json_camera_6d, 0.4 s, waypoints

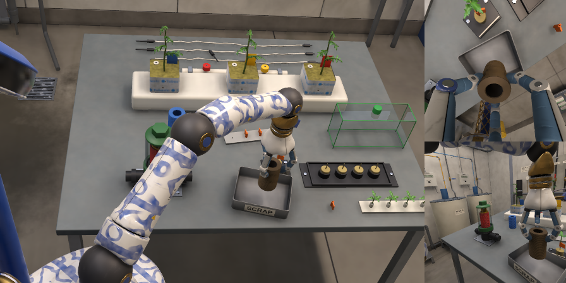R 170 73 1591, -9 69 72, 40 68 -61, 44, tips 0 -31 146, 25 14 146, -26 15 146. Base. Camera 1326, 9 -69 -72
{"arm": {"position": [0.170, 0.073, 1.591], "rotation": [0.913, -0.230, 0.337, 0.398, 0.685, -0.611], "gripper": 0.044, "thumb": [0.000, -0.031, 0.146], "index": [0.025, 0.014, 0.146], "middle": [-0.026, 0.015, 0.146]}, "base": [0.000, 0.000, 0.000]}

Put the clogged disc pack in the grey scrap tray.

{"arm": {"position": [0.169, 0.081, 1.602], "rotation": [0.914, -0.236, 0.332, 0.398, 0.682, -0.613], "gripper": 0.029, "thumb": [0.000, 0.000, 0.131], "index": [-0.009, -0.009, 0.123], "middle": [0.009, -0.009, 0.123]}, "base": [0.000, 0.000, 0.000]}
